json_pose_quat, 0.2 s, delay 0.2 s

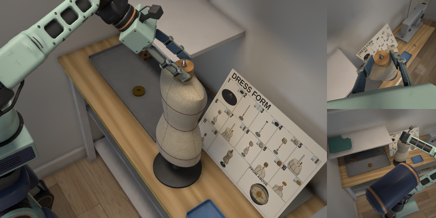R 493 -239 477, 56 -45 -69, -63 -78 0, 60. Base. Camera 22 -837 1168, 38 54 -75, 83 -56 1
{"arm": {"position": [0.493, -0.239, 0.477], "rotation": [0.131, 0.867, -0.307, 0.368], "gripper": 0.060}, "base": [0.000, 0.000, 0.000]}

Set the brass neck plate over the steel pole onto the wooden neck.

{"arm": {"position": [0.491, -0.237, 0.479], "rotation": [0.131, 0.868, -0.307, 0.368], "gripper": 0.068}}
